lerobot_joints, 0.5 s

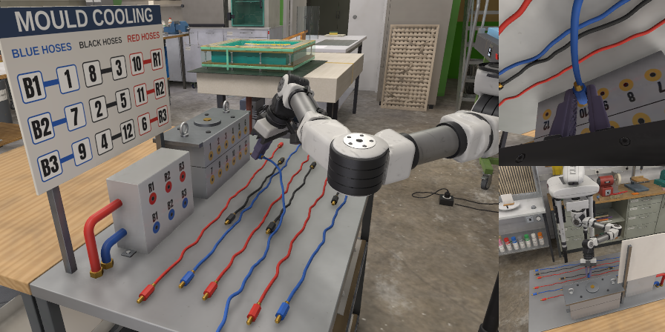R joints -51 85 82 114 -67 -78 -45, 795 -70 99, 48 -14 -87, 30 95 1, 14. Torso joints 584. Base. Camera 424 891 489, 35 -85 -38, -93 -38 -2
{"j1.pos": -51.4, "j2.pos": 84.6, "j3.pos": 82.2, "j4.pos": 114.1, "j5.pos": -67.0, "j6.pos": -78.4, "j7.pos": -45.1, "grip.pos": 13, "t1.pos": 584.1, "forward.pos": 0.0, "left.pos": 0.0, "turn_left.pos": 0.0}

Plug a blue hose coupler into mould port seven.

{"j1.pos": -55.3, "j2.pos": 82.9, "j3.pos": 84.9, "j4.pos": 105.2, "j5.pos": -61.6, "j6.pos": -77.9, "j7.pos": -50.2, "grip.pos": 0, "t1.pos": 584.5, "forward.pos": 0.0, "left.pos": 0.0, "turn_left.pos": 0.0}
